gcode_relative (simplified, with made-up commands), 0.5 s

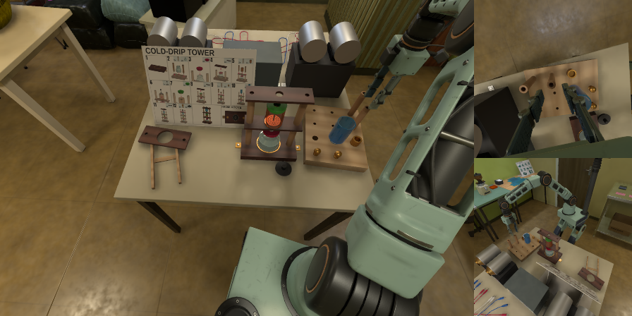R 632 -106 198, 0 0 -100, -96 -26 0, 45. Base. Camera -16 156 696, 49 16 -86, 32 -95 0

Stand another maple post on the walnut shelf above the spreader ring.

G91 G1 X2.5 Y-4.8 Z-15.5 A0.2 B0.3 C0.0 S45.2
